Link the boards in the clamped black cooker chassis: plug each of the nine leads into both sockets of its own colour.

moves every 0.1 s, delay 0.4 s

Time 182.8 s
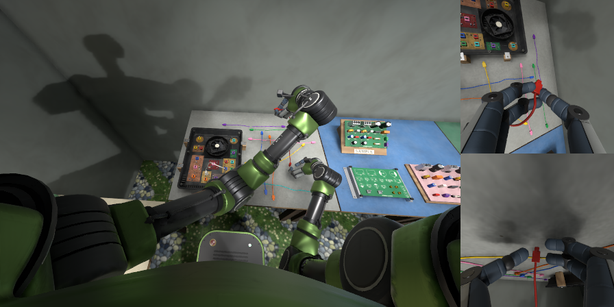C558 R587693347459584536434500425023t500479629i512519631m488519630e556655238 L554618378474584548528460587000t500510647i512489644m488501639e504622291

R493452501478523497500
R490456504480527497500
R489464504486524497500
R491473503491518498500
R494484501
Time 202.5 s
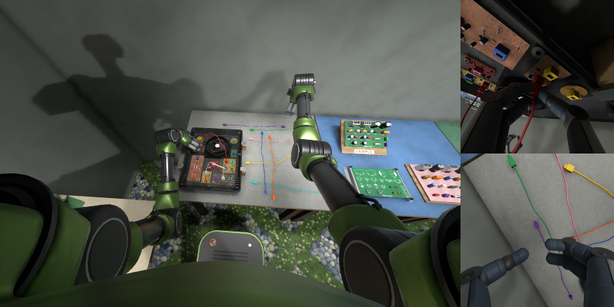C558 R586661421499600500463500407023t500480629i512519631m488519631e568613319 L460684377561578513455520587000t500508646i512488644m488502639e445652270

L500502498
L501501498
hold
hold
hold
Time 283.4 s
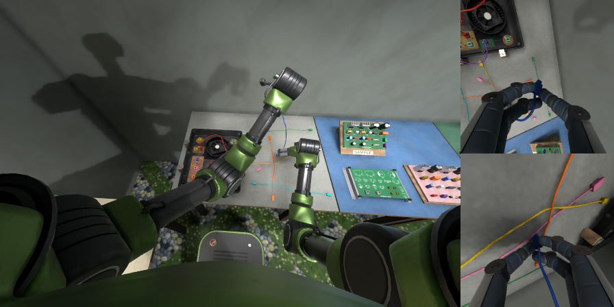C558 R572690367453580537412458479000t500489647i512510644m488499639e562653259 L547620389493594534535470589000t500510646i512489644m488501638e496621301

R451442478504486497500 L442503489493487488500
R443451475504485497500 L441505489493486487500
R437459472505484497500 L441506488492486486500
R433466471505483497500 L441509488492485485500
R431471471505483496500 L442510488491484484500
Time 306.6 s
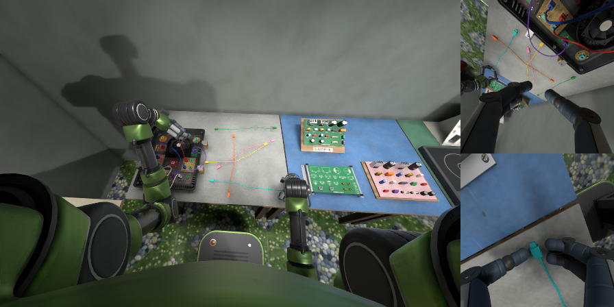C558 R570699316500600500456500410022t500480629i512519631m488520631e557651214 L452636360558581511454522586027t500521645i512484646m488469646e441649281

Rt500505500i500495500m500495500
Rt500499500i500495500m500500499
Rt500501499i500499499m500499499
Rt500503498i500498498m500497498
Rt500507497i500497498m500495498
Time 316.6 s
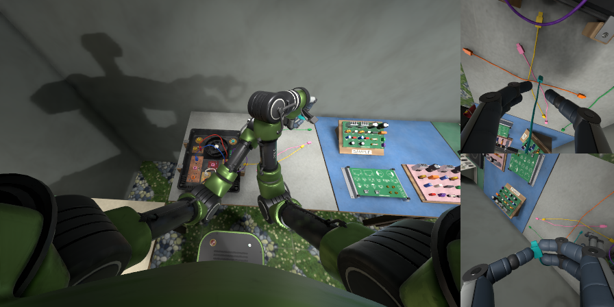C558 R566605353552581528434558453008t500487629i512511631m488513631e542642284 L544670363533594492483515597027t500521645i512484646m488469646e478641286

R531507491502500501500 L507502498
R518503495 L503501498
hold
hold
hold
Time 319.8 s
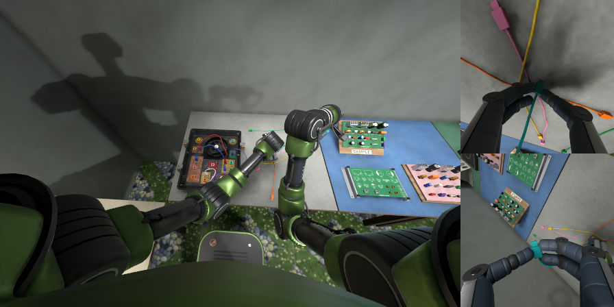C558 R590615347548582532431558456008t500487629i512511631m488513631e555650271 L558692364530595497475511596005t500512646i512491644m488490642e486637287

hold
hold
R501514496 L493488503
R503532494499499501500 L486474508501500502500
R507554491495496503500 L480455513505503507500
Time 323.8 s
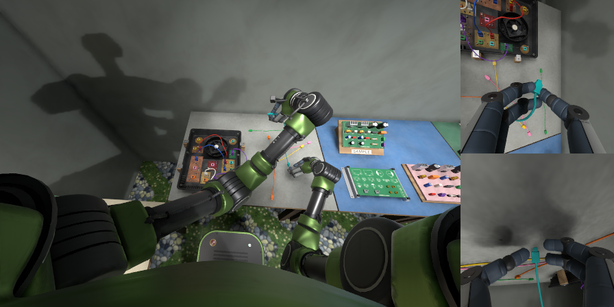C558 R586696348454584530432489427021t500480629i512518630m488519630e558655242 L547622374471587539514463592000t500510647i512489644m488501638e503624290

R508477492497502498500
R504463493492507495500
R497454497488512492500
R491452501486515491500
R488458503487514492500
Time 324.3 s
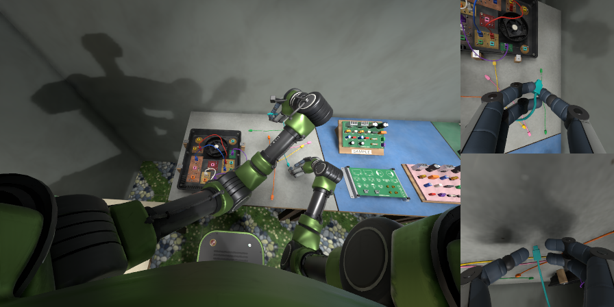C558 R587694347455584530432489427022t500480630i512519631m488520631e558655242 L547622374471587539514463592000t500510647i512489644m488501638e503624290

R489468503490510494500
R492478502493506496500
R495487501
hold
hold
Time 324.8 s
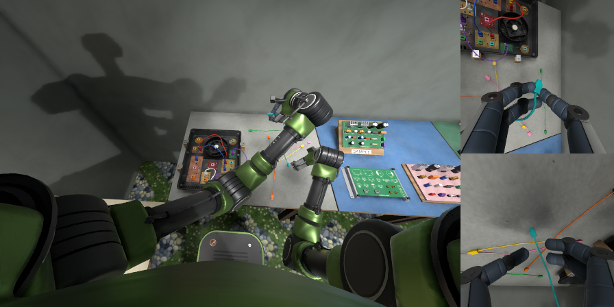C558 R586678346467592523421486440022t500480630i512519631m488520631e560654248 L547622374471587539514463592000t500510647i512489644m488501638e503624290

R499499499
hold
Rt500502502i500497501m500497501
Rt500503502
Rt500503502i500497501m500497501
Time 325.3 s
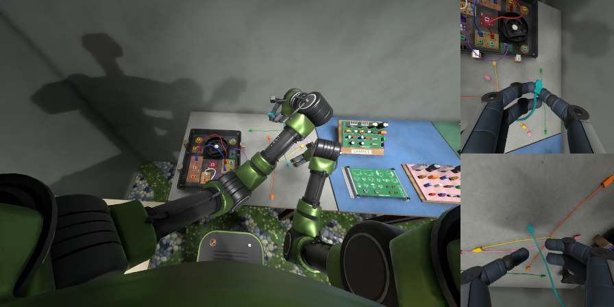C558 R584672347471594519417486445022t500480630i512519631m488520631e561654252 L548622374471587539514463592000t500510647i512489644m488501638e503624290

Rt500503502i500497501m500497501
Rt500503502i500497501
Rt500503502i500497501m500498501
Rt500503502i500497501m500500502
Rt500503502i500497501
Rt500502502i500497501m500501502
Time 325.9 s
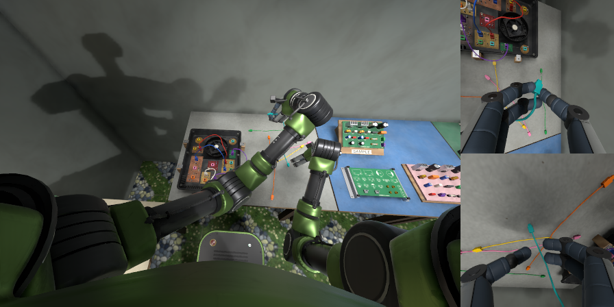C558 R584673347471594519418486445016t500483632i512516632m488516632e561654252 L548622374471587539514463592000t500510647i512489644m488501638e503624290

Rt500500503i500497501m500501502
Rt500498503i500497501m500501502
Rt500497503i500497501m500502502
Rt500497503i500497501m500502502
Rt500497503i500497501m500502502
Rt500496503i500497501m500502502
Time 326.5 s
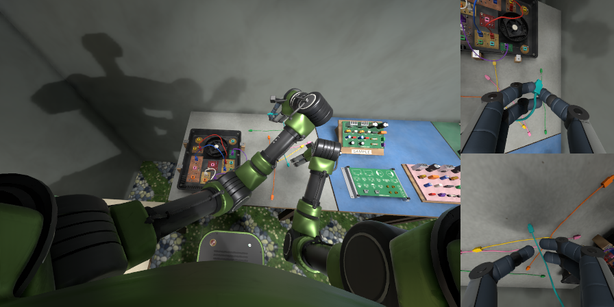C558 R584673347471594519418486445010t500487635i512512634m488516635e561654252 L548622374471587539514463592000t500510647i512489644m488501638e503624290

Rt500496503i500497501m500502502
Rt500496503i500498501m500502502
Rt500496503i500500502m500502502
Rt500496503m500502502
Rt500496502i500501502m500502502
Ri500501502m500502502
Ri500502502m500502502
Ri500502502m500502501
Ri500502502m500503501
Ri500502502m500503501
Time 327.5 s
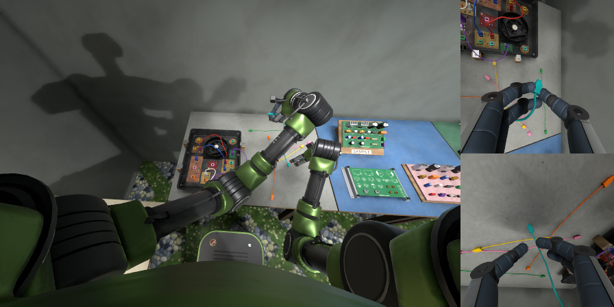C558 R584673347471594519418486445023t500475645i512507639m488523642e561654252 L548622374471587539514463592000t500510647i512489644m488501638e503624290

Ri500502502
Ri500502502m500502501
Ri500502502m500501501
Ri500502502m500501501
R499501500i500505504m500504503
R499512503497502495500
R498526508493505490500
R496540513489508485500
R494547516487509482500
R491543516490507485500
R489532515
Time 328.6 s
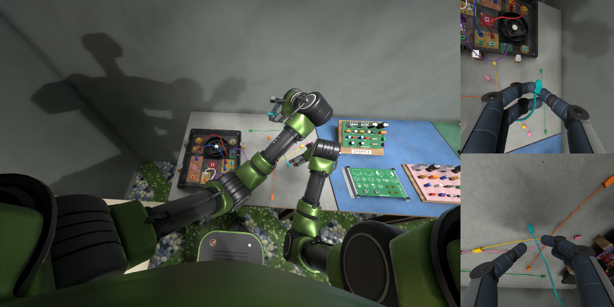C558 R584674347473594518417486446031t500475645i512515646m488530646e561654252 L548622374471587539514463592000t500510647i512489644m488501638e503624290

R490519509
hold
hold
hold
hold
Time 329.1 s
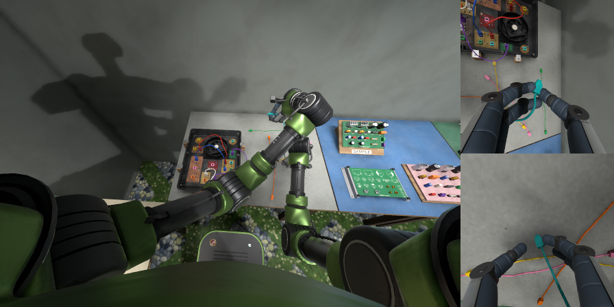C558 R583691353493600505410496456032t500475645i512516647m488531647e560653258 L548622374471587539514463592000t500510647i512489644m488501638e503624290

hold
Rt500506500i500493500m500493500
Rt500521498i500478490m500484500
Rt500521497i500478489m500477493
Rt500518497m500477492
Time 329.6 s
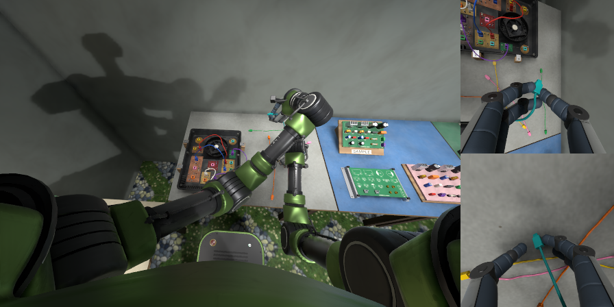C558 R581693354494600505410497456032t500475645i512516647m488531647e560653259 L548622374471587539514463592000t500509647i512489644m488501638e503624290

Rt500524492i500479488m500478491
Rm500484494
Ri500477487m500489496
Ri500476486
Rt500520491
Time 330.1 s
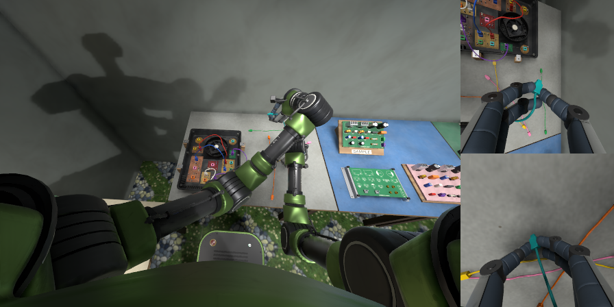C558 R581693354494600505410497456006t500486646i512508644m488511642e560653259 L548622374471587539514463592000t500509647i512489644m488501638e503624290

hold
hold
R495486499 L490497500
R491471499 L481495501500499499500
R485450500502498502500 L468493502501497493500
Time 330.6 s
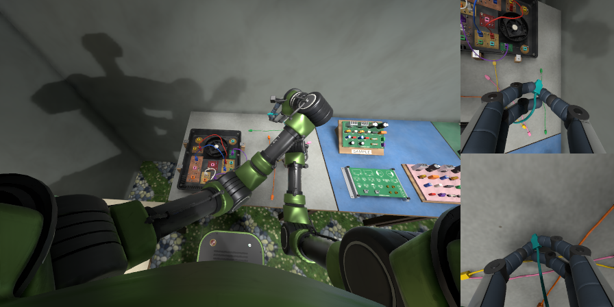C558 R581693354494600505410497456000t500489647i512509644m488497638e560653259 L548622374471587539514463592000t500509647i512489644m488501638e503624290

R480438499503496505500 L460491502501496486500
R474431498505493508500 L455491502501494480500
R468431498506491510500 L454492502500494477500
R459437497507488511500 L455494503499494476500
R450444497508487513500 L456496503497494476500
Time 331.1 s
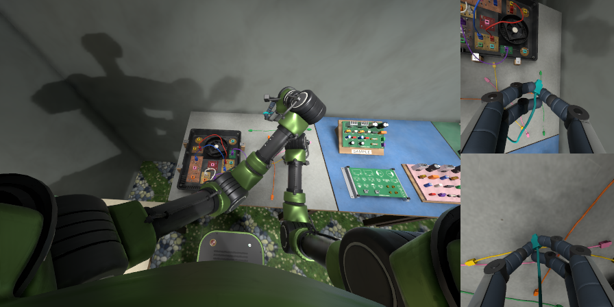C558 R579685354494600506410497456000t500489647i512509644m488497638e559653260 L543621375472588539512463592000t500510647i512489644m488501638e500626291

R441454497508486514500 L456498503495494477500
R434465497509486514500 L455500503494494477500
R429477497509486514500 L454503503493494477500
R426489497509487515500 L454505503492493477500
R427504497508487515500 L454508503490493478500
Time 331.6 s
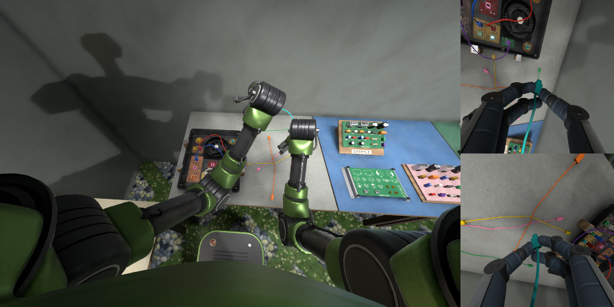C558 R562656354476596514420489442000t500489647i512509644m488497638e559651266 L523618376501593537490463592000t500509647i512489644m488501638e487634292

R430519498508488514500 L454510504489492479500
R437536499507489512500 L454513504487492480500
R444549500507491510500 L454514504487492481500
R453558501505493508500 L454517503486491483500
R461561501 L456518503487491486500
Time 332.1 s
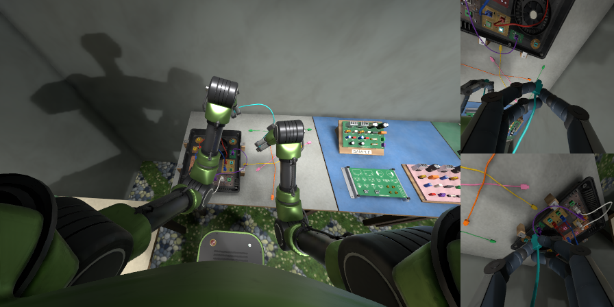C558 R532650353454587519436482425000t500489647i512509644m488497638e556652264 L505620378530591528471481594000t500509647i512489644m488501638e472638295

R471553500 L460518503489492490500
R481543499 L465516503492494493500
R489530499501500501500 L472513501
R494521499 L480510500
R497511499 L488505500
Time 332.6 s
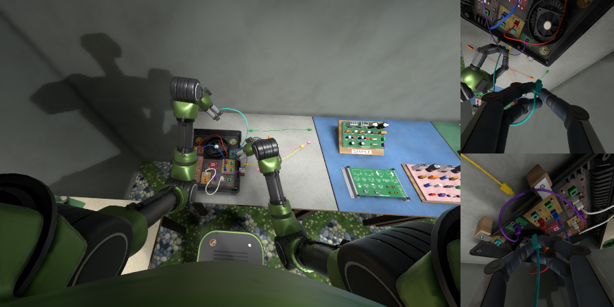C558 R510671354442580519447481418000t500489647i512509644m488497638e555654252 L487627380550585516457508590000t500510647i512489644m488501638e458641296

hold
hold
hold
R500500499
hold
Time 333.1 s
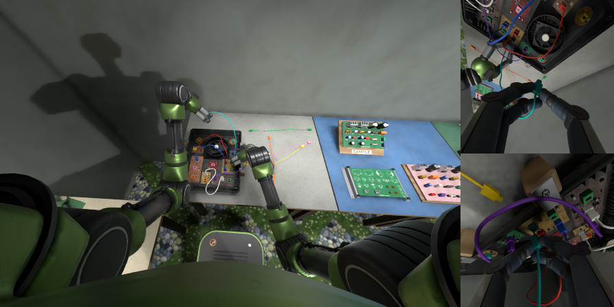C558 R506681354442579519447481417000t500489647i512509644m488497638e556654249 L477632380553584513454515588000t500510647i512489644m488501638e452642295

hold
hold
R501500500 L501499498
hold
hold
R501499499 L501500499
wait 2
R497503499500501495500
R494506499501502492500
R493507499501503492500 L500499499
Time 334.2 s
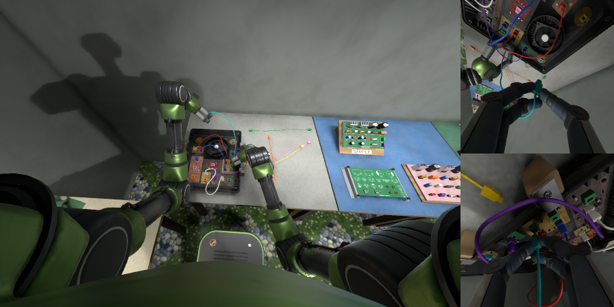C558 R506682354442579519447481417000t500489647i512509644m488497638e556654249 L477632380553584514454515588000t500510647i512489644m488501638e451642295

R495506498501505496500
R497505498500506499500
R498504499500508500500
R499503499500509499500
R499502499500508498500
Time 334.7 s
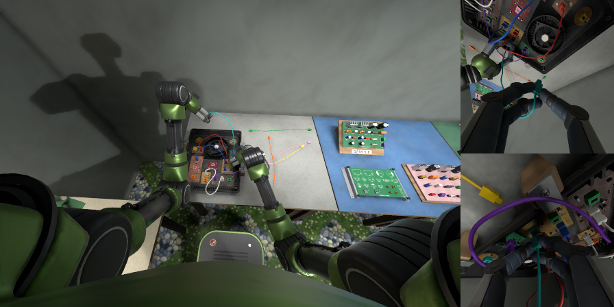C558 R504684354448583521444485419000t500489647i512509644m488497638e555654249 L477632380553584514454515588000t500510647i512489644m488501638e451642295

R500502499500499498500
R500502499499489497500
R501502500500481497500
R501503500500481496500
R501504499500492496500
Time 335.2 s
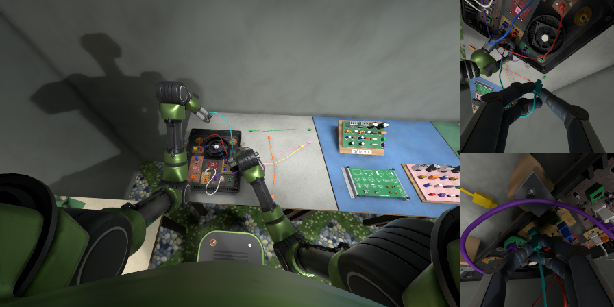C558 R504685354452584527435486425000t500488647i512509644m488496637e555654249 L477632380553584514454515588000t500510647i512489644m488501638e451642295

R500505499500505495500
R500506499500510495500
R500508499499508496500
R501509499499503497500
R501511498499499498500
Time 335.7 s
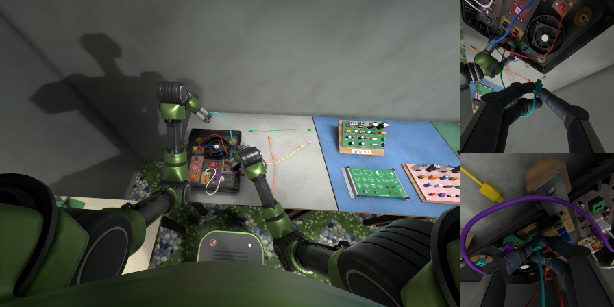C558 R503686354452586518449489415000t500489647i512509644m488496637e554654251 L477632380553584514454515588000t500510647i512489644m488501638e451642295

R501511499
R501511498m500497498
Rm500495497
Rm500494496
R502506498m500493496
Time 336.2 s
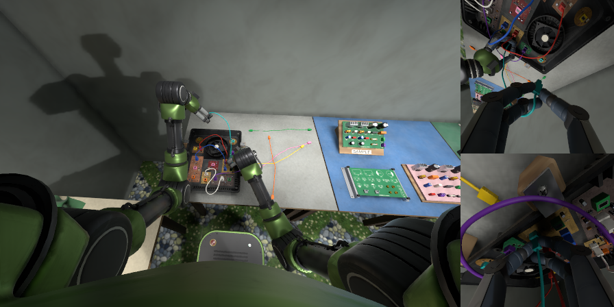C558 R503687355457588521442491419000t500489647i512509643m488496637e554654252 L477632381553584514454515588000t500510647i512489644m488501638e452642295

R502502498m500492495
R502501498m500499500
hold
R501501498500499500500
hold
hold
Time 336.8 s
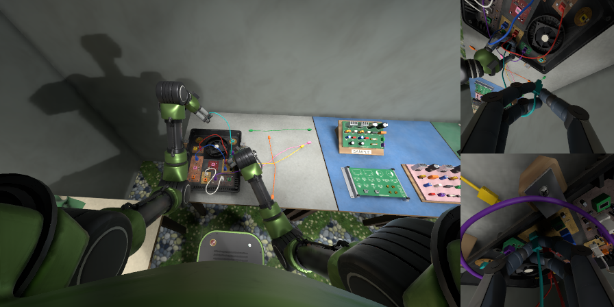C558 R503688355457588521443491418000t500489647i512509643m488495636e554654252 L477632381553584514454515588000t500510647i512489644m488501638e452642295

R501502498
R501501498
R501499498
R501498498
R501497498
hold
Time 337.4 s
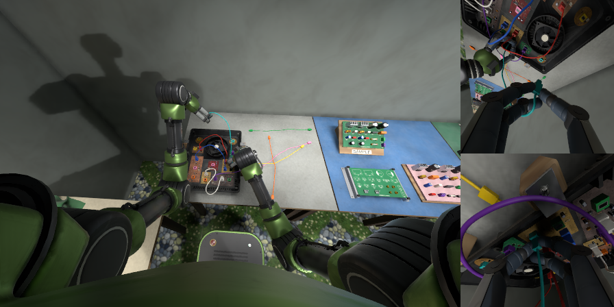C558 R503687354457588520443491418000t500489647i512509643m488495637e554654252 L477632380553584514454515588000t500510647i512489644m488501638e452642295

hold
Rt500503497i500495496m500509507
Rt500484498i500511498m500521509
Rt500487496
Rt500487496i500510497m500518504
Rt500494500i500506502m500517502
Rt500500502i500500504m500518502
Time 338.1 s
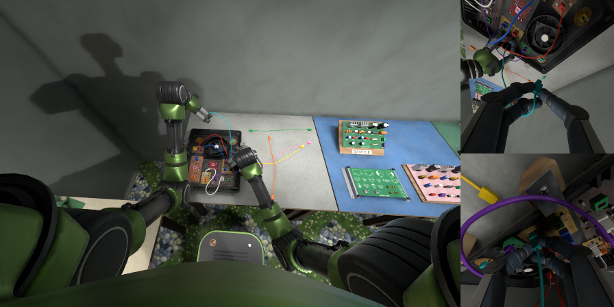C558 R503687354457588520443491418000t500487647i512510643m488498640e554654251 L477632380553584514454515588000t500510647i512489644m488501638e452642294

Rt500504503i500497504m500519502
Rm500522502
Ri500497501m500522502
Rt500502500i500499501m500507500
Rm500497500
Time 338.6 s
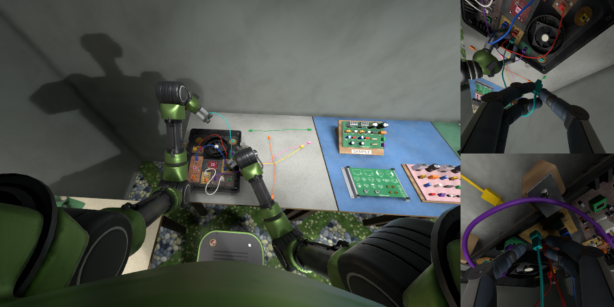C558 R504686354457588520443491418029t500474645i512520644m488520645e553654252 L477632380553584514454515588000t500510647i512489644m488501638e451642295

Ri500500501m500493499
hold
Rm500496500
hold
Rt500501499
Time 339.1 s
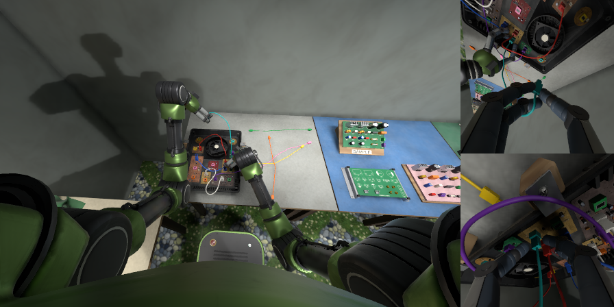C558 R503687354457588520444491418031t500478646i512517645m488536647e554654252 L477632380553584514454515588000t500510647i512489644m488501638e451642295

Rm500499500
hold
hold
R508488499
R517475498501501500500 L502499499
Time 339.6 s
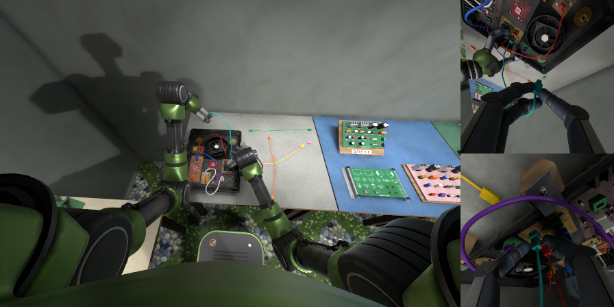C558 R503687354457588520444491418028t500479646i512517646m488531647e554654252 L477632380553584514454515588000t500510647i512489644m488501638e451642295

R527458497504504501500 L510500502
R533446496507508502500 L522501505
R536437495509511502500 L537502510500500499500
R537436492509514502500 L549504514
R540441484507516502500 L555509516500499499500
R545451474503518501500 L555515517501499498500
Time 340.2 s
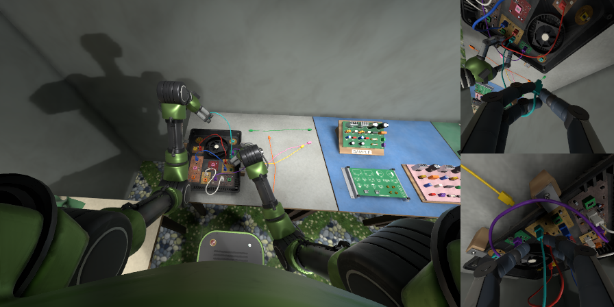C558 R509677354457587523441492419027t500480645i512517646m488531647e555654251 L479632381553584514454515588000t500510647i512489644m488501638e452642295

R547471461498518500500 L550526515501499498500
R546491451492519499500 L541537512501499497500
R543509444487519497500 L526548508
R540521442483519496500 L513556504501499498500
R537529442480518495500 L501560501501499498500
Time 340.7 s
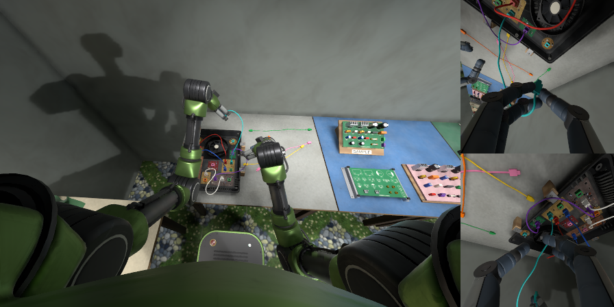C558 R526653348462583540425498433027t500480645i512517646m488531647e557655246 L499636388554583514454516587000t500510647i512489644m488501638e460639298

R535535444478518495500 L496561500
R532540447477518494500 L492558499500499498500
R530546452476517494500 L491554499
R523550463478514494500 L492545499
R515551475481509495500 L495534499
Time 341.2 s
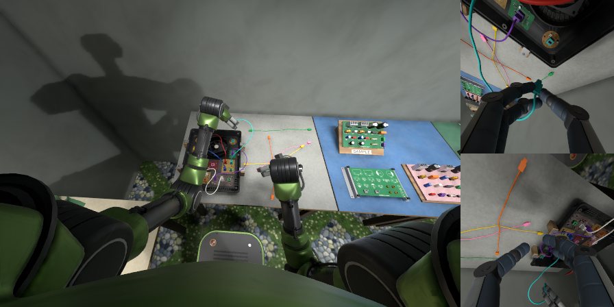C558 R545659325476592531410491457027t500480645i512517646m488531647e561654233 L508658391556581515454516587000t500510647i512489644m488501638e462642292

R508544486488505497500 L497523499
R503534494494502498500 L498516499
R501521497
L499504499
R500503499500500500500
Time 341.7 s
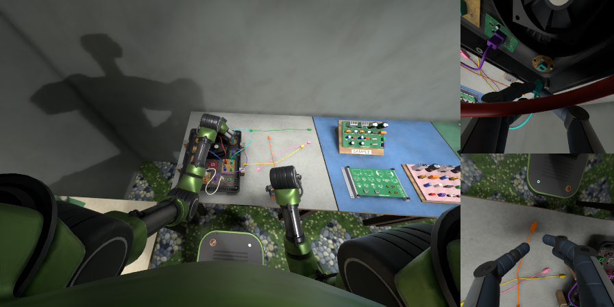C558 R555679309487599506403488480027t500480645i512517646m488531647e562653224 L505678391558580515453517587000t500510647i512489644m488501638e459646286

hold
hold
hold
hold
Rt500487499i500515499m500509494 L501503499
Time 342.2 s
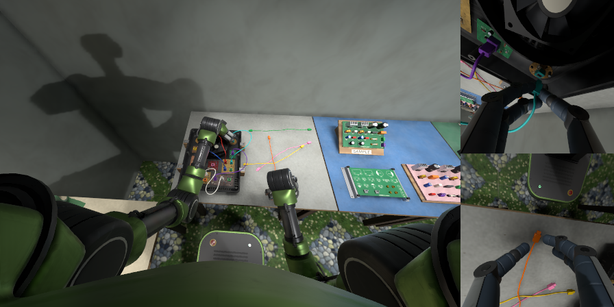C558 R556686308488599503402489481027t500480645i512517646m488531647e563653222 L504681391557580515453517587000t500509647i512489644m488501638e458646285

Rt500486487i500515485m500501484 L503507499499500500500
Rt500489485m500500485 L503508499499502500500
Rt500497486i500505487m500494489 L503506500499504500500
Rt500505493i500497495m500491496 L502504500500506500500
Rt500509498i500492499m500490499 L502503500500507500500
Ri500494500m500495500 L501503500500509500500
Rt500505500i500495500m500495500 L500502500500508500500
